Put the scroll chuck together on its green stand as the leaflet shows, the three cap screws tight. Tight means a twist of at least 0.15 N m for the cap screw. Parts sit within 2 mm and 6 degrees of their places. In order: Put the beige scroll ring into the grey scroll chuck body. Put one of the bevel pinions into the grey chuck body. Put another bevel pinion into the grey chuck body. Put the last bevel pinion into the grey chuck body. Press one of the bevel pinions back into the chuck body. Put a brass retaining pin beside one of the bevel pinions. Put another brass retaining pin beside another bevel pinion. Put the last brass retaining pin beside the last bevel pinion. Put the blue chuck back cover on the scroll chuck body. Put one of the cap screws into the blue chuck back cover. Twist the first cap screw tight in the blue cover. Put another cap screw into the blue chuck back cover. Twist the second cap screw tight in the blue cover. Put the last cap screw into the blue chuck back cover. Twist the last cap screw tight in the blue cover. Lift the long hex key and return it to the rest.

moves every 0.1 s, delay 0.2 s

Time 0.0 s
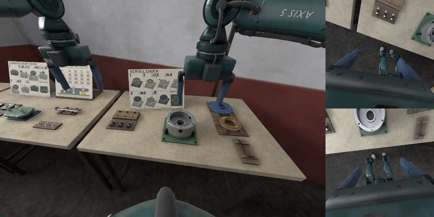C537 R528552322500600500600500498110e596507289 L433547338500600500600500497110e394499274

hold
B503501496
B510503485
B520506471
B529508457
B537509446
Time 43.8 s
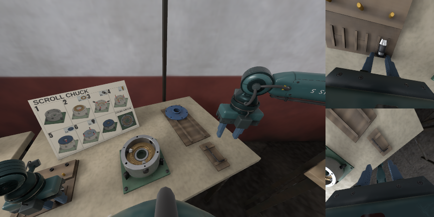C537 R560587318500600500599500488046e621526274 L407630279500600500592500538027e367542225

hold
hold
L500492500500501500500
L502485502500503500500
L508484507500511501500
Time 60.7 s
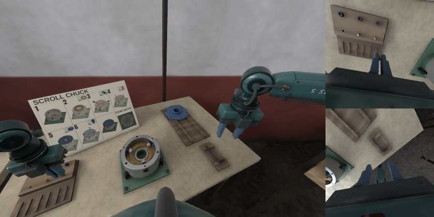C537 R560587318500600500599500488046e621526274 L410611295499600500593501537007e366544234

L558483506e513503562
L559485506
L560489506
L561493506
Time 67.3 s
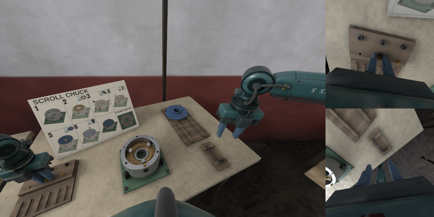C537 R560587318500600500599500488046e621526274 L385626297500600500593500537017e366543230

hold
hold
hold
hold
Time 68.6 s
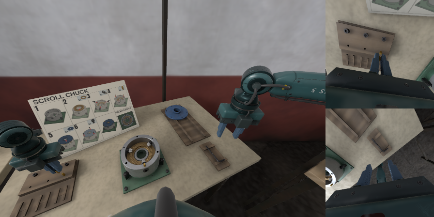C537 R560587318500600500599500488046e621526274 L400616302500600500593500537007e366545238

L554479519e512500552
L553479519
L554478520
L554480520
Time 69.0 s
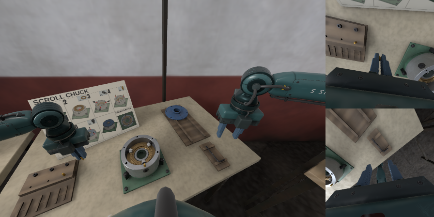C537 R560587318500600500599500488046e621526274 L423607311500600500593501537007e370547259

L555483520
L556488520
L557495520e543495546
L557502521
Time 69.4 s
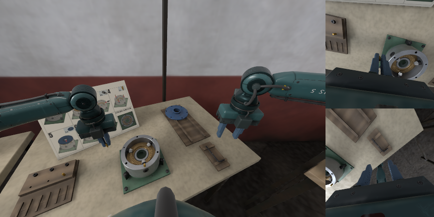C537 R560587318500600500599500488046e621526274 L450598321500600499593501537007e387546289

L555508520
L551513518
L544514516
L532511512
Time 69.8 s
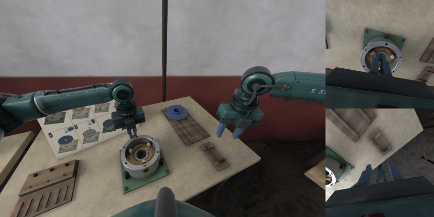C537 R560587318500600500599500488046e621526274 L472598329499600499593501538007e403546302

L520508508
L510505504
hold
hold
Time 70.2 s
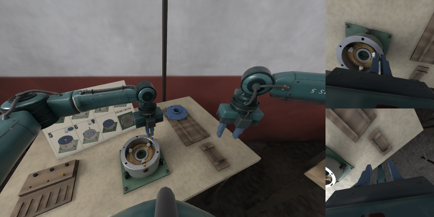C537 R560587318500600500599500488046e621526274 L487603334500600499593501537007e418549309

hold
hold
L500503500
L500505500501500500500
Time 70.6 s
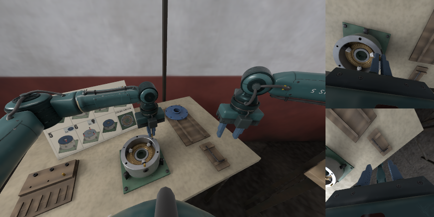C537 R560587318500600500599500488046e621526274 L488603334500600500593500537007e418549309

L500507500
L500507500
L500506500
L500506500
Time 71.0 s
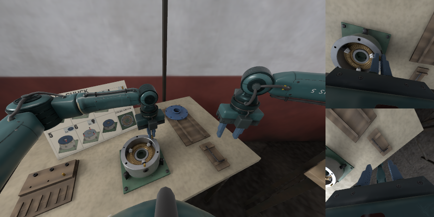C537 R560587318500600500599500488046e621526274 L488606334500600500593500537007e417550309

L500504500
hold
hold
L500501500500500500510
hold
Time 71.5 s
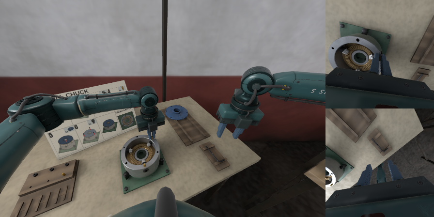C537 R560587318500600500599500488046e621526274 L488608334500600501593500537007e418551309

hold
hold
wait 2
L499492500
L497485499e498489500
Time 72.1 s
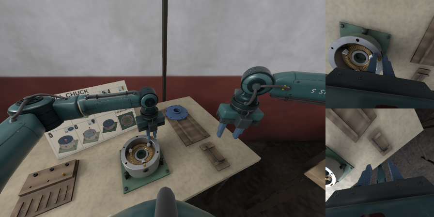C537 R560587318500600500599500488046e621526274 L488608334500600501593500537017e418551309

L489485496
L478488493
L464487488
L454484484
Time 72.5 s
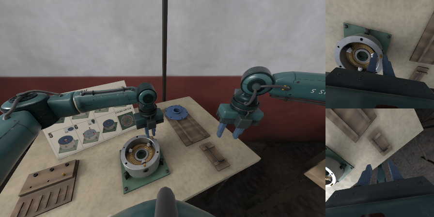C537 R560587318500600500599500488046e621526274 L484603333500600501593500537017e412548307

L447488482
L444494481499500500503
L443505480e455499459
L444513480499500501505
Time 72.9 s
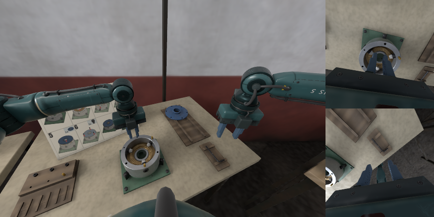C537 R560587318500600500599500488046e621526274 L464597326500600501593499537017e392546294

L445519480
L446523481500500500507
L446524481
L446524481
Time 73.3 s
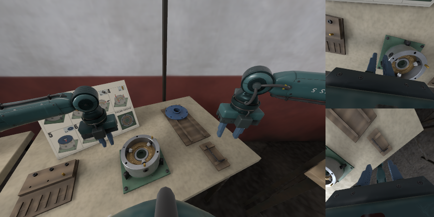C537 R560587318500600500599500488046e621526274 L439603317500600500593500537024e375548272

L447524481
L448523481499500501504
L451521483
L457519485500500500500
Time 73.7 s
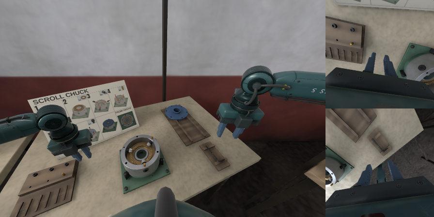C537 R560587318500600500599500488046e621526274 L419612310501600501593499537024e368548254

L468514489
L480508493
L490504497
hold
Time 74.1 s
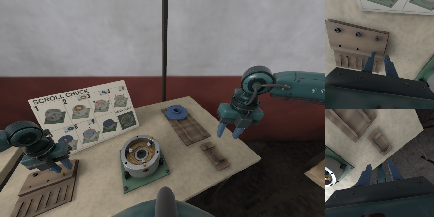C537 R560587318500600500599500488046e621526274 L400620303501600500593499537028e366546239

hold
hold
hold
L501505500500500500492
L501510499500500500489
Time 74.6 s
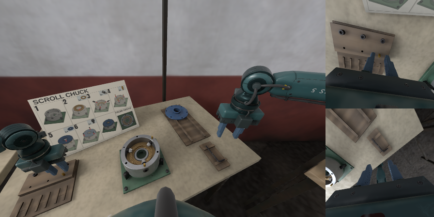C537 R560587318500600500599500488046e621526274 L397621302500600500593500537028e366545238

L500512499
L499510500
hold
hold
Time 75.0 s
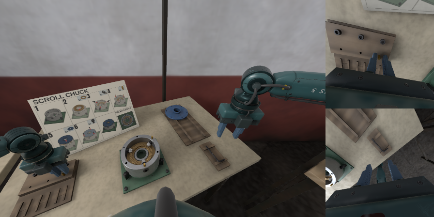C537 R560587318500600500599500488046e621526274 L398625302500600500593500537017e366546239

L501500500500500500483
hold
hold
hold
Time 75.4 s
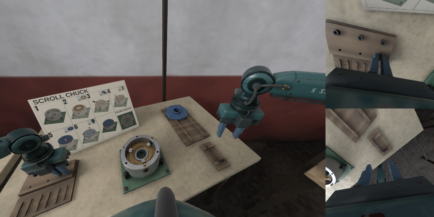C537 R560587318500600500599500488046e621526274 L398626302500600500593500537007e366546239

hold
hold
L501492500
L503485501
L513485505
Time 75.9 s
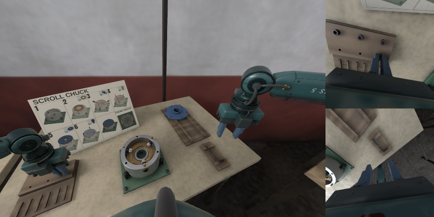C537 R560587318500600500599500488046e621526274 L398625302500600500593500537007e366546239

L526488509
L541487514
L551483517e506506543
L557482519e512505552
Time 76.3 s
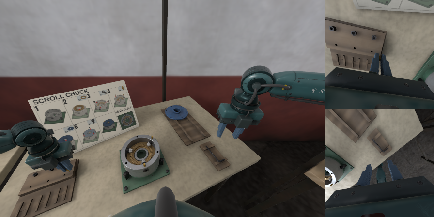C537 R560587318500600500599500488046e621526274 L409619306500600500593500537007e367547246

L559481520e517503556
L559481519e523501557
L558481519
L555483518
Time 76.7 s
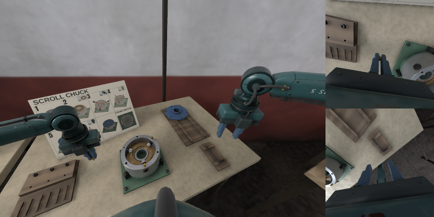C537 R560587318500600500599500488046e621526274 L431612313500600500593500537007e372549264

L549485516
L536488512
L523492508
L511497504
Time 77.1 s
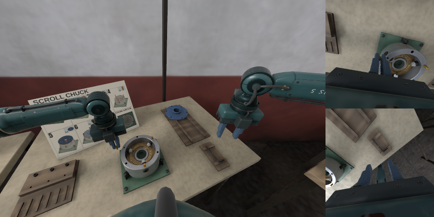C537 R560587318500600500599500488046e621526274 L454605321500600500593500537007e385549286

L503499501
L500500500
L500500500
hold
L500503500
L500506500
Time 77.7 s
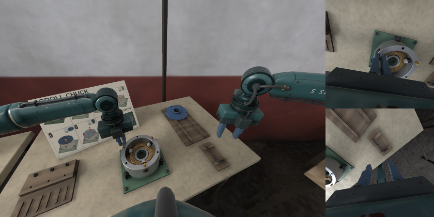C537 R560587318500600500599500488046e621526274 L458603322500600500593500537007e390549291

L501507500
L501507500
L500507500
L499507500
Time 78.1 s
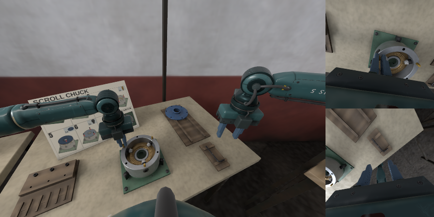C537 R560587318500600500599500488046e621526274 L458606322500600500593500537007e390550291

hold
hold
L500501500500500500510
hold
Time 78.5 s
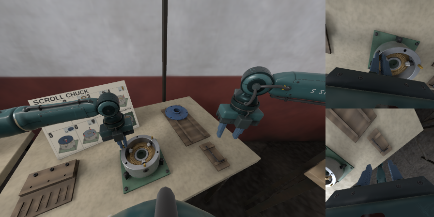C537 R560587318500600500599500488046e621526274 L458607322500600500593500537007e390551291

hold
hold
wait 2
L500492500
L500483500
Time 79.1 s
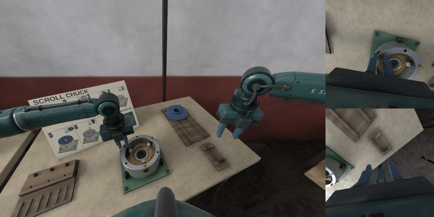C537 R560587318500600500599500488046e621526274 L458608322500600500593500537017e390551291

L500474500e500486501
L500470500e501483502
L500474500
L500482500
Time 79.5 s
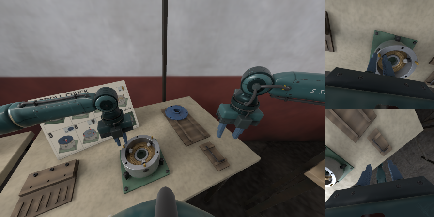C537 R560587318500600500599500488046e621526274 L458599322500600500593500537017e390545292

L500491500
hold
hold
hold
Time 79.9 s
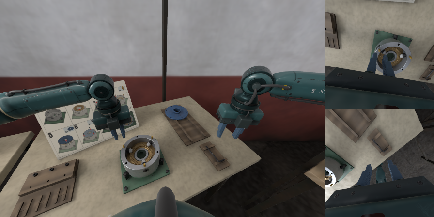C537 R560587318500600500599500488046e621526274 L458592322500600500593500537017e390543292

B500498503
B500494513
B502488527
B503482541
B504477552
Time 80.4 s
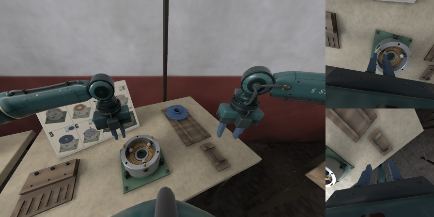C537 R560587318500600500599500488046e621526274 L458592322500600500593500537017e390543292

B505473561
B506471568
B507469572
B507468573
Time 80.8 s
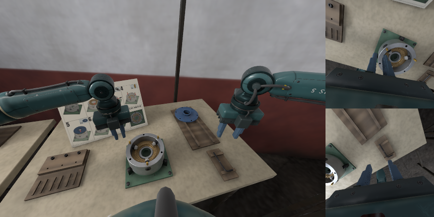C537 R560587318500600500599500488046e621526274 L458592322500600500593500537017e390543292

B507469571
B506471566
B505475559
B504479549
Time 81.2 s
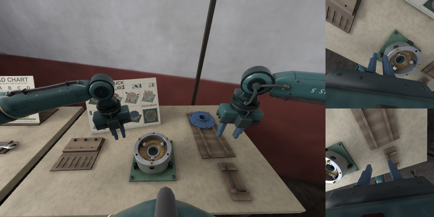C537 R560587318500600500599500488046e621526274 L458592322500600500593500537017e390543292

B503484537
B502489524
B501496511
hold
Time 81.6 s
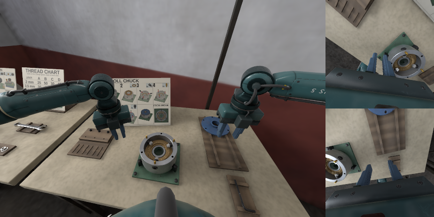C537 R560587318500600500599500488046e621526274 L458592322500600500593500537017e390543292

hold
hold
hold
hold
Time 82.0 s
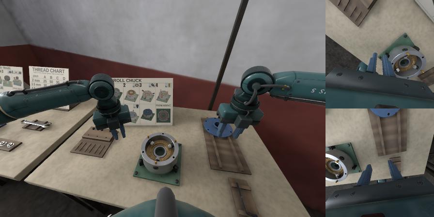C537 R560587318500600500599500488046e622526274 L458592322500600500593500537017e390543292

hold
R503504507500506500500 L493504505500498500500
R508509516500513500506 L484508511500496500503
R512516526500521500500 L474513518500494500500
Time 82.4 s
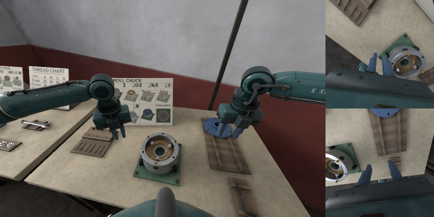C537 R561588319500600500599500485046e621526274 L457593323500600500592500538017e389544291

R516520533500527500511 L466517523500492500500
R519524540500533500500 L459520528500491500500
R521526543500536500506e489508517 L456522530500490500505
R521527545501537500500e486507519 L455522532500490500500
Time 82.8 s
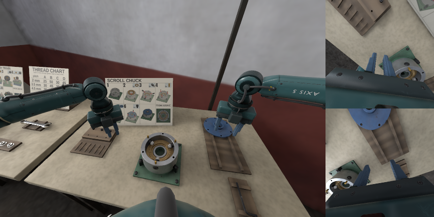C537 R567596333500600499585500448059e619529279 L443600333500600500588500548020e385547286

R521527546501537500505 L455522531500490500500
R522527545501537500500 L455522531501489501500
R521526544501537499504 L456522531501489501505
R519523540501533499500 L456522531500490500500e506503507
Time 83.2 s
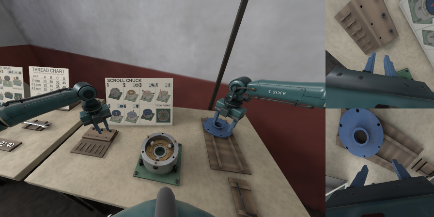C537 R577608353500600499544499410070e611534288 L423610347500600500578500562025e383550284

R516520535501528500500 L456522531500490500500e510505512
R512515526501521500500 L460519529501491500500e512509513
R507509517501514500500 L467516525501492500500e514508514
R503504508501507500500 L475512518501494501500
